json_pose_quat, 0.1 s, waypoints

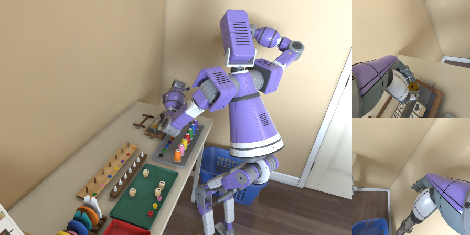R 452 -355 391, 0 0 -100, 100 0 0, 96, tips 15 -12 123, 21 106 124, 4 106 125, -13 107 122. L 519 103 80, 0 0 -100, -100 -1 0, 20, tips 15 -28 124, 24 -63 126, 6 -63 125, -10 -42 56. Base. Camera -760 1061 893, 68 -55 -48, -59 -80 8
{"right": {"position": [0.452, -0.355, 0.391], "rotation": [0.000, 0.706, 0.708, 0.001], "gripper": 0.096, "thumb": [0.015, -0.012, 0.123], "index": [0.021, 0.106, 0.124], "middle": [0.004, 0.106, 0.125], "ring": [-0.013, 0.107, 0.122]}, "left": {"position": [0.519, 0.103, 0.080], "rotation": [0.002, 0.710, -0.705, 0.000], "gripper": 0.020, "thumb": [0.015, -0.028, 0.124], "index": [0.024, -0.063, 0.126], "middle": [0.006, -0.063, 0.125], "ring": [-0.010, -0.042, 0.056]}, "base": [0.000, 0.000, 0.000]}

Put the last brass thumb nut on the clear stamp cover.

{"right": {"position": [0.452, -0.354, 0.391], "rotation": [0.000, 0.707, 0.707, 0.000]}, "left": {"position": [0.519, 0.103, 0.076], "rotation": [-0.001, 0.712, -0.702, -0.001], "gripper": 0.006, "thumb": [0.016, -0.042, 0.120], "index": [0.023, -0.055, 0.124], "middle": [0.006, -0.056, 0.122], "ring": [-0.010, -0.042, 0.057]}}
